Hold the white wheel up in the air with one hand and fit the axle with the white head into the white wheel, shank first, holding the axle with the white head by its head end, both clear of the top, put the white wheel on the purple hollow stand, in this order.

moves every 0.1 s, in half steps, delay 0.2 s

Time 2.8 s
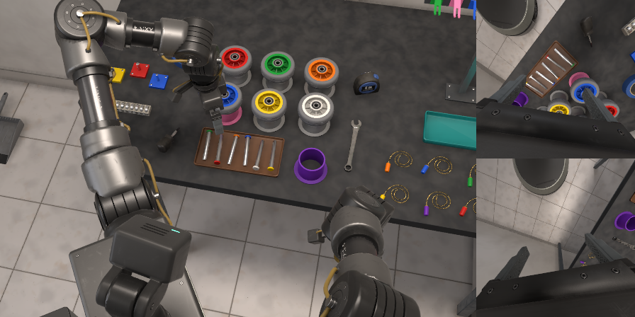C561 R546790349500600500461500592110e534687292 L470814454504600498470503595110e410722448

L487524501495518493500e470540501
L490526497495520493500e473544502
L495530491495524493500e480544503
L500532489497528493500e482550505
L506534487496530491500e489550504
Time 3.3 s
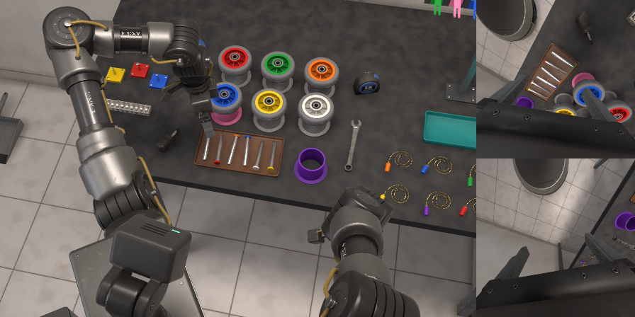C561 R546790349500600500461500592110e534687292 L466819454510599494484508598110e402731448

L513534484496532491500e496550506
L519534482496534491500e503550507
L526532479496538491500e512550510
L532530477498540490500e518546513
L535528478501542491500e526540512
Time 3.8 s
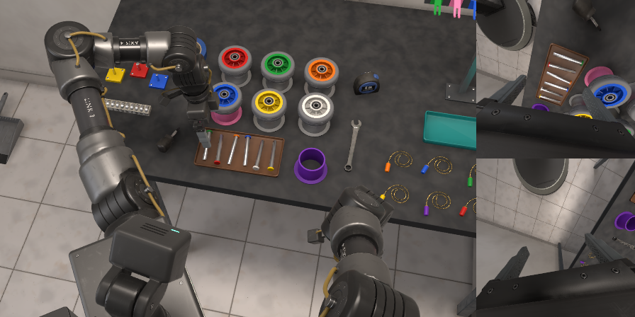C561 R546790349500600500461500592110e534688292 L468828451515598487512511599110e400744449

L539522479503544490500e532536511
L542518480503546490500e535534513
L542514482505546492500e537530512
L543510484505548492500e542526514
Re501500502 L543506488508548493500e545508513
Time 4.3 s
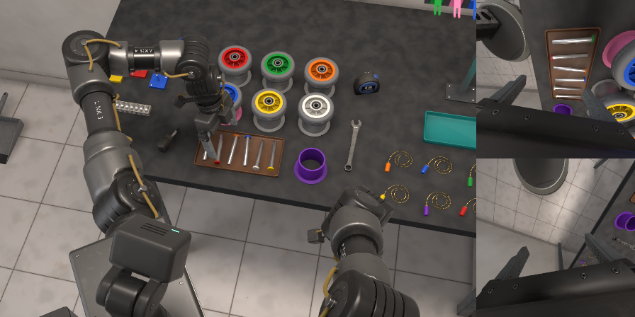C561 R546790350500600500461500592110e534687292 L477834446517597481548508587110e407754452

L544500492511548494500e548498514
L545494494512550493500e552490514
L545492494513554495500e556486513
L537492495510550498500e553484510
L535492495508548499500e552476508
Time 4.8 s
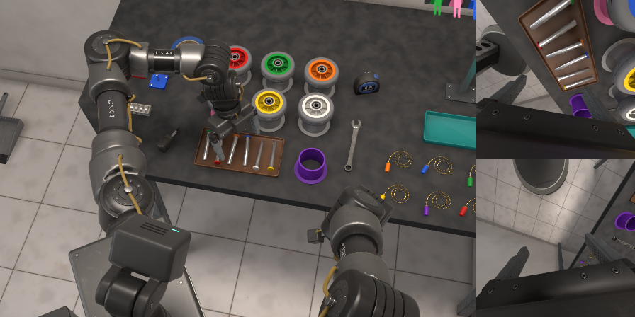C561 R546790350500600500461500592110e534687292 L488835443515597482580499561110e418756455

L531488497508548499500e551472504
L526484501509546501500e550468502
L521482505510542503500e546466502
L519480510510538503500e542462499
L514480514511534502500e537462497
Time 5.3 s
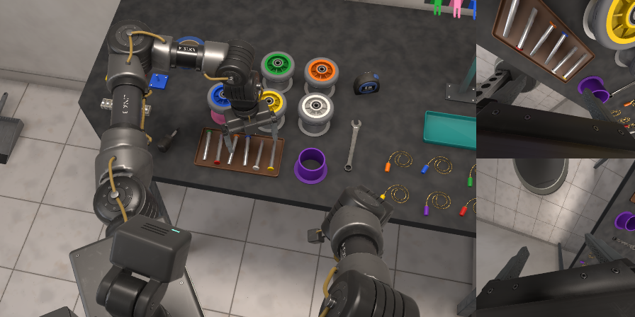C561 R546790350500600500461500592110e534688292 L496833442509598484597495522110e431750457

L511478517510530503500e528460496
L506478517510526503500e526462495
L505478518510524503500e521466494
L504480516508520503500e518470495
L501484515506516504500e511474496
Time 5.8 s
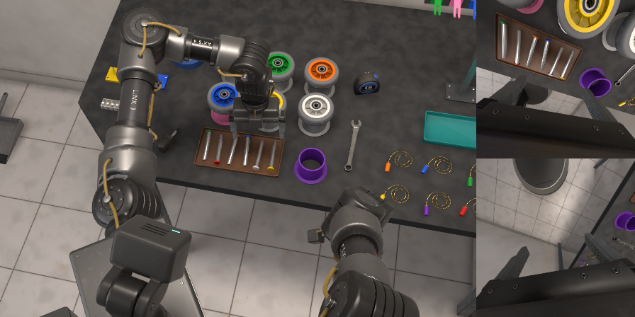C561 R546790350500600500461500592110e534688292 L499828446503600491600497492110e440741456

L502486512505512502500e511480496
L502488510505508502500e507486497
L500492506503504501500e504490499
hold
L500498500500502500500
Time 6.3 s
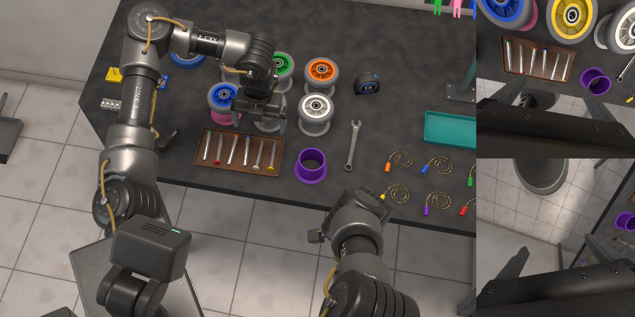C561 R546790350500600500461500592110e534687292 L500824450499600496598500479110e443735455

hold
hold
L500502500500500500460
L499508498500500500460
L499516498500500500460
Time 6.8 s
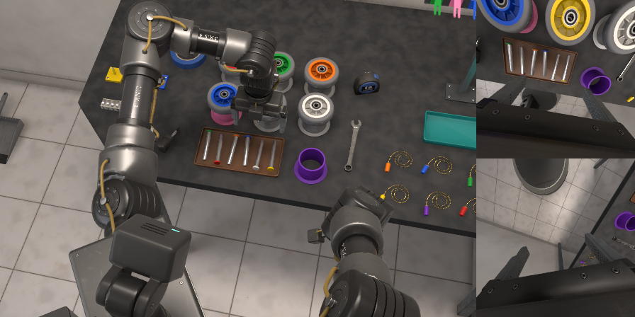C561 R546790350500600500461500592110e534687292 L500823450499600497597500477110e443734455

L500528500500498500460
L498540501500498500460
L499548498500500500460
L499550498502500499468e506534504
L500550500
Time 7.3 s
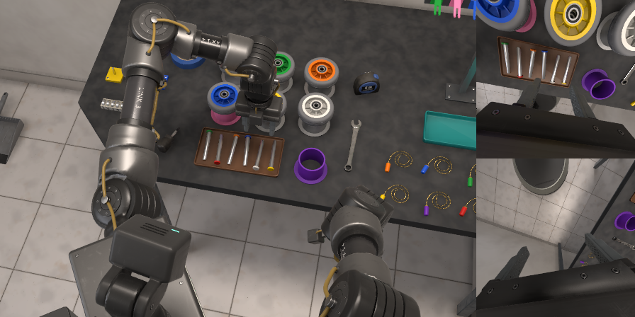C561 R546790349500600500461500592110e534687292 L500830450499600496598500478050e444737455

L498552501
L499552498e503536503
L499552498
L499552498
L502548499
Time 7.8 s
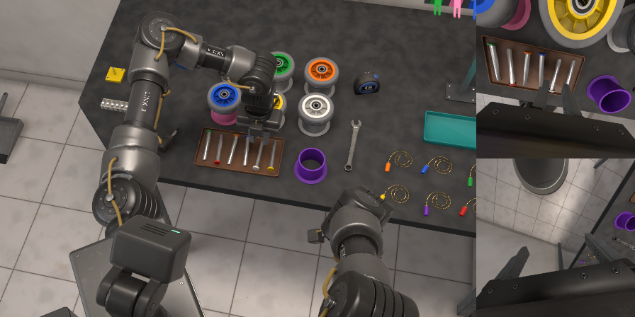C561 R546790350500600500461500592110e534688292 L500843450499600497598500478025e446744456

L499548498e507536502
L498544501
L498540501
L500532500
L499518498
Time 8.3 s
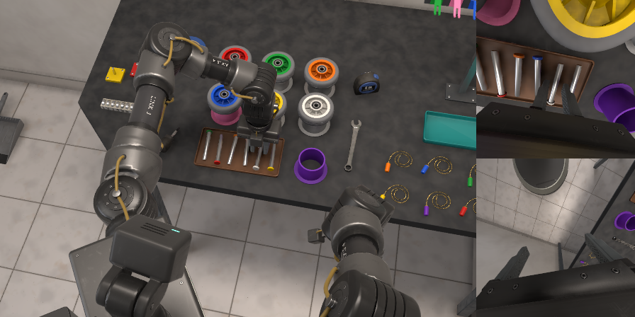C561 R546790349500600500461500592110e534687292 L499855450499600497598500478025e448753456

L499510498
L499504498
hold
hold
L500500500500500500475
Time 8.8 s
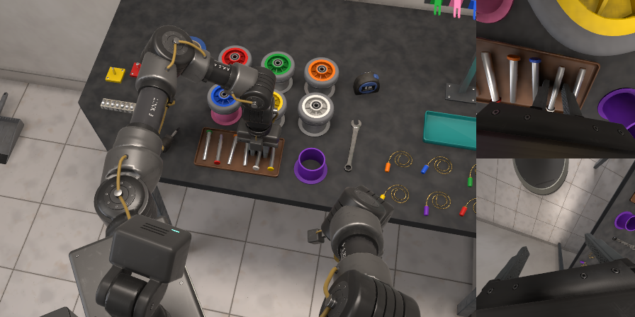C561 R546790350500600500461500592110e534687292 L499859449499600497598500478025e449755456

hold
hold
hold
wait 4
R500500504503504501460 L500492500
R500500511508508503460 L502482499
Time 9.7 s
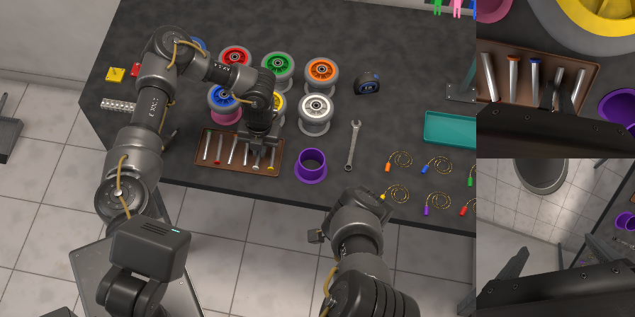C561 R546790350500600500461500592110e534687292 L499859450499600497598500478011e449755456

R501498521516516509460 L503466497497498499500
R502498529522524513500 L506452493497496497500
R504498539528532517460 L515432488493490492500
R502498546532536522460 L525422480486484486500
R503496552533540526460 L534414472479478478500
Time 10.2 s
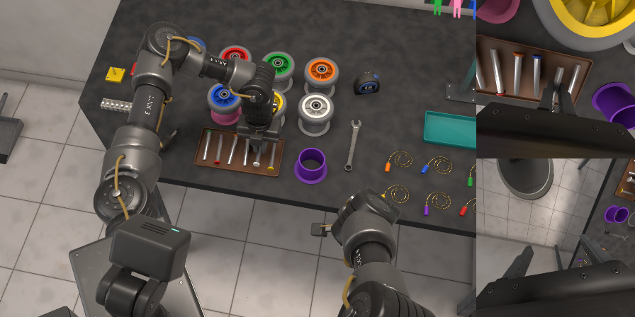C561 R546790354494599512474487596085e540689288 L500852449501600496598498480011e447753456

R503496554534540528473 L545414466473474474500
R503494554533538530500 L550414462468470472500
R503494552532538533500 L553416460463468471500
R505494552531536535500 L555420460462468472500
R505494552529534538500 L555424460460470473500
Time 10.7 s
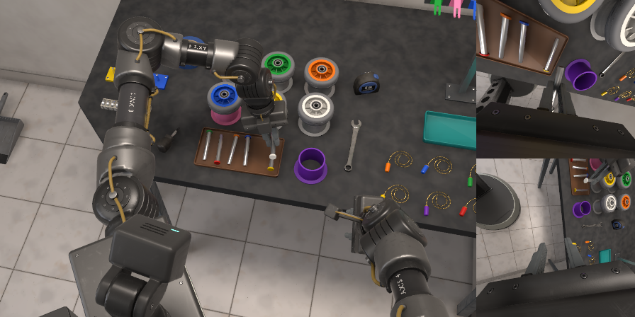C561 R547789368481589543513459590036e556700279 L510831441524595478597476504011e436749457

R505492552529532543500 L553430460458470473500
R505492552529530543500 L553434460454472475500
R505490552528528545500 L553440460452474475500e473508497
R504490550526526546500 L552446461452476475500e478508498
R506490549527524548500 L552452461451476478500
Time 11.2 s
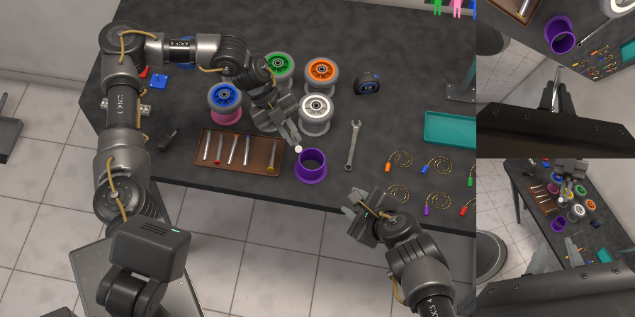C561 R548787381470566569552451570036e569718273 L524813431552574457585464540011e426751456

R504490550525520550500 L552458461449478479500
R505490547525518550500 L550462464450482481500
R505490547524516551500 L549466464447484479500
R506488545524512551500 L549472464446486482500
R506488545522508552500 L547476465446488482500
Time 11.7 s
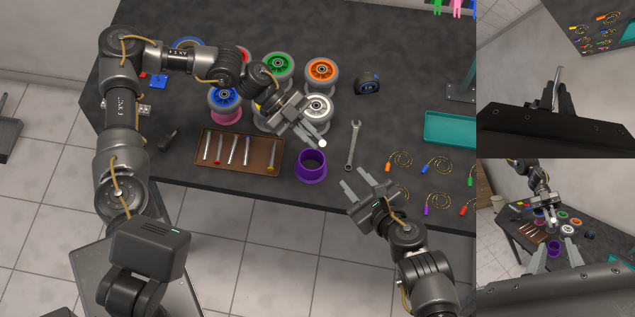C561 R550785393463535586582468548036e576742271 L537801422571541443569474567011e424754456

R506490538520506546500 L542482469451492482500
R506492532517506540500 L536486471458494484500
R502494523512504527500 L525492480469496491500
R501496513509502518500 L517494487480498493500
R500496504 L506498493490498495500
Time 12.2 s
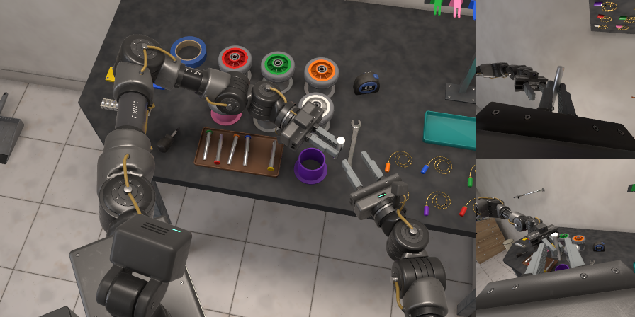C561 R551783403461507592592494540036e575765276 L547796415579509439562494579011e432763456

hold
hold
L500498500
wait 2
R497500508
R492500518
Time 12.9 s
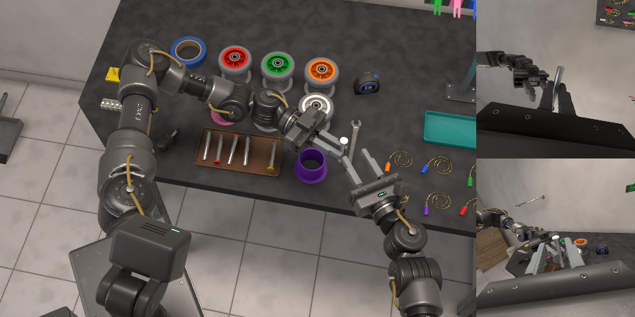C561 R551782405461500592592500539036e573770277 L549796413580500440560500580011e434766456

R484500532
R483500539
R481500539
R485500534
R491500521
